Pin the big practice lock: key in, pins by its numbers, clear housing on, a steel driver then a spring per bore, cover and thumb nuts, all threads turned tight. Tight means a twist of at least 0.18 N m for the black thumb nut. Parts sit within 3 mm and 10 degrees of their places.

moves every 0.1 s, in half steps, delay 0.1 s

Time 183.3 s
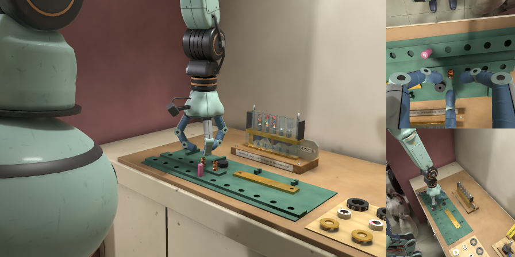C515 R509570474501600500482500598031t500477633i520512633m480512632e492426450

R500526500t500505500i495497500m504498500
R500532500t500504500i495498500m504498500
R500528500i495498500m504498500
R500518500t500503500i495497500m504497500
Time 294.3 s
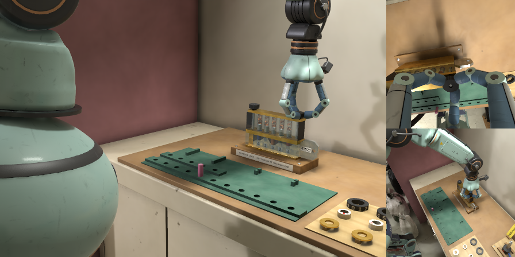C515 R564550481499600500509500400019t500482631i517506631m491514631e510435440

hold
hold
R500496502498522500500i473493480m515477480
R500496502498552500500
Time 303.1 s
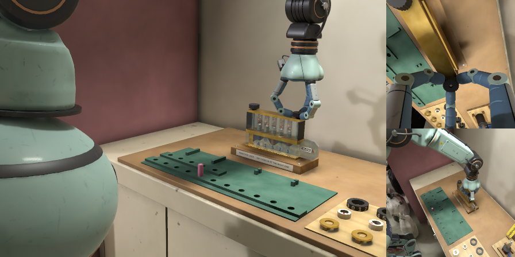C515 R564550481499600500596501473024t500481633i518510633m482510633e509435440

R500500500498594498500t500512491i480489485m520489485
R500498500498596500500t500517487i474486477m525486478
R500498500500596500500i474489478m523485479
R500498500500590500500t500515489i474493480m521483480
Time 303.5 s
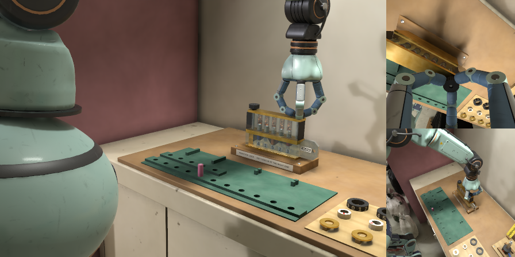C515 R564550481499600500557500418019t500483630i518503631m487513631e509435441

R500496500500558500500i473496481m519480481
Ri472499481m516478481
Ri474501482m516476480
R496496498500500498500
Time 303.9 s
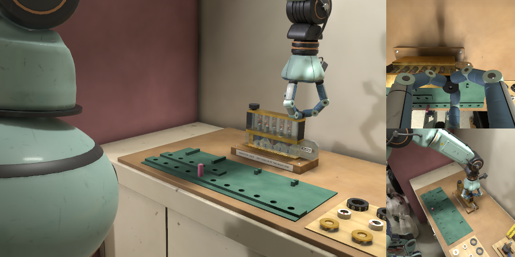C515 R565550481499600500526501403018t500484630i516499630m489516631e510435441

Ri474502483m516475480
R494496498
Ri475501483m516474479
R492496498500500500500
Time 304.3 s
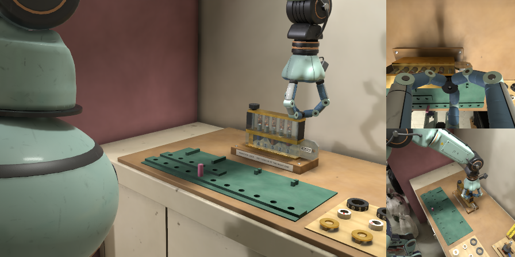C515 R565550481500600500526500403018t500483631i514503631m488515631e510435440

R492496500500526500500
R492498500498562500500t500517488m516474478
R492498500498584500500
R492498502500590500500i478498483m514472478
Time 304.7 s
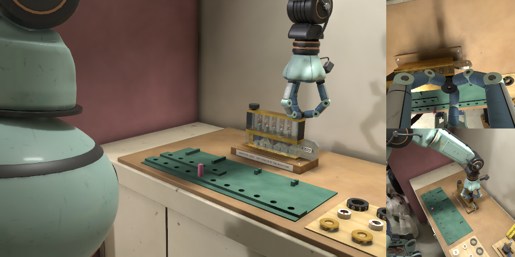C515 R566550481500600500504500400018t500482631i513506631m489515631e510435440

R490496504500594498500
R490496504498592498500t500518487i479500485m510470479
R490494508498566500500t500517488i482490482m513480482
R490494510498530500500
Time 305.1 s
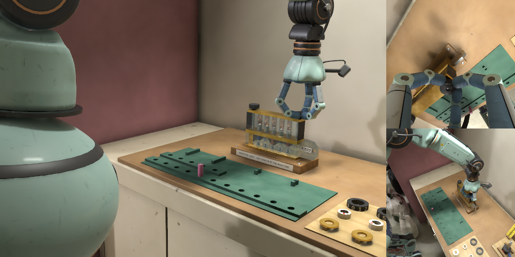C515 R566551479500600501437500423014t500482631i510506629m497515629e510435440

hold
Ri482492483m507481486
hold
hold
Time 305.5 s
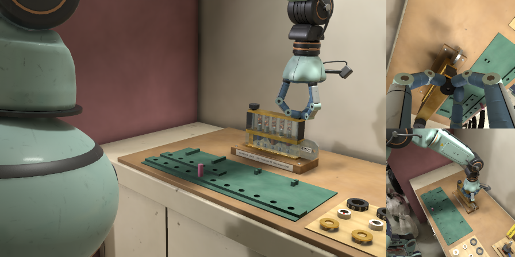C515 R566551480500600501431500428014t500482631i511503629m501515627e510435440

R492494510498494500500t500509495i490496493m504490494
R492494510498490500500t500499500i499500500m500499500
R492494510500484500500t500498500i501501500m498501500
R492496508500474500500t500496500i502502500m496501500
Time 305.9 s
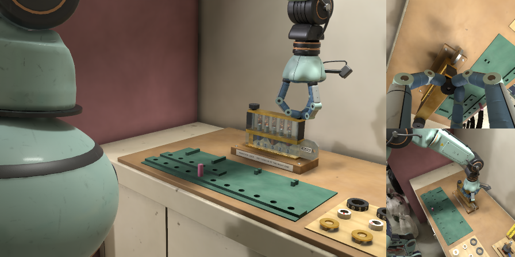C515 R565550480499600501434500425018t500481631i514504630m501517627e510435440

R494498506500446500500t500494501i504504500m487502502
R496500504500420500500t500494501i504506500m481499504
R498500504500406500500t500497501i504506501m480499505
R500500502500404500500t500501500i503505500m488496503
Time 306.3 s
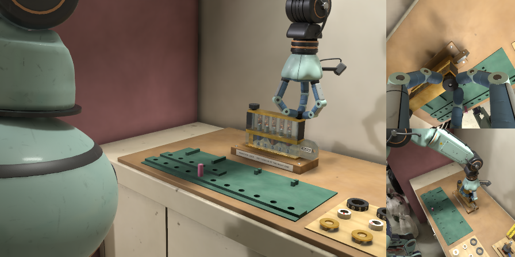C515 R564550481499600501473501404030t500474632i519510631m487518630e509435440

R500500500500404500500i501502501m495495502
R500500498500406500500t500502500i500500501m500496501
R500500500502408500500i499499501m501497501
R500500500502408500500
